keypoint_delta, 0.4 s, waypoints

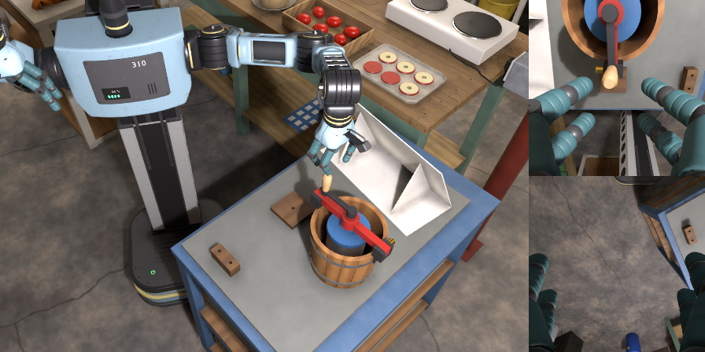R -478 606 687, 0 100 0, 98 0 20, 112, tips 19 -66 131, 19 66 131, -19 66 131, -19 -66 131. L 151 802 712, 2 100 4, -77 4 -64, 40, tips 18 28 131, 19 -28 131, -19 -29 131, -19 28 131. Base. Camera 1199, 0 77 64, 100 0 0

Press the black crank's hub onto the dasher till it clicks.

done
